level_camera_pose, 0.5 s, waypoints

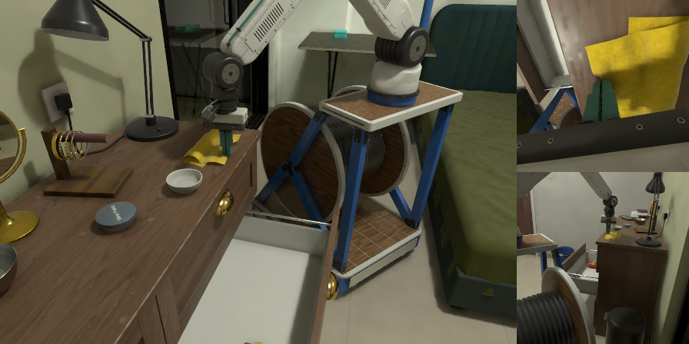R -89 460 880, 0 100 0, -98 0 19, 1. Camera 912, 0 52 86, 100 0 0
R478615470500600500402500519001

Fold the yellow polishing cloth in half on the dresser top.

R479612470475597505405474519000
